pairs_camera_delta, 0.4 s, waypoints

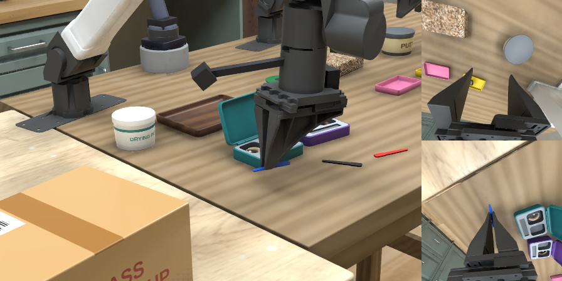R 72 24 894, -3 94 34, -46 -32 83, 6. L 395 -261 1395, -7 90 42, 66 -28 70, 75. Camera 1273, -3 -93 -37

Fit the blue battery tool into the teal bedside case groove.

R: position x=+21 y=-42 z=+63 rotation rx=-3.1 ry=-11.4 rz=-4.5 grip=-1 | L: position x=+0 y=+0 z=+0
